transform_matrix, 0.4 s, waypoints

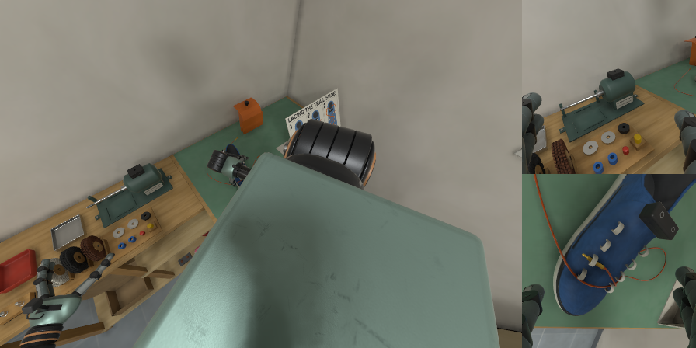R 402 -440 927, 1 -46 -89, 8 -88 46, 126, tips 0 -74 146, 12 73 147, -12 73 147. L 589 134 1075, 62 -76 -19, -78 -59 -20, 126, tips 0 75 145, 12 -74 147, -12 -74 147. Base. Head -62 57. Camera 85 -62 1649, 25 -48 -84, -89 -46 0
right matrix: 0.997 0.077 0.013 0.402 0.074 -0.883 -0.464 -0.440 -0.024 0.464 -0.886 0.927; gripper: 0.126; thumb: 0.000 -0.074 0.146; index: 0.012 0.073 0.147; middle: -0.012 0.073 0.147
left matrix: -0.043 -0.785 0.618 0.589 -0.277 -0.585 -0.762 0.134 0.960 -0.204 -0.192 1.075; gripper: 0.126; thumb: 0.000 0.075 0.145; index: 0.012 -0.074 0.147; middle: -0.012 -0.074 0.147
base: 0.000 0.000 0.000
head: -1.089 0.998

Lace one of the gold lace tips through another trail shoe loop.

right matrix: 0.940 0.340 -0.011 0.404 0.294 -0.827 -0.480 -0.441 -0.172 0.448 -0.877 0.929; gripper: 0.110; thumb: 0.000 -0.062 0.146; index: 0.012 0.062 0.147; middle: -0.012 0.062 0.147
left matrix: -0.044 -0.785 0.618 0.588 -0.277 -0.585 -0.762 0.134 0.960 -0.205 -0.192 1.075
head: -1.087 0.999
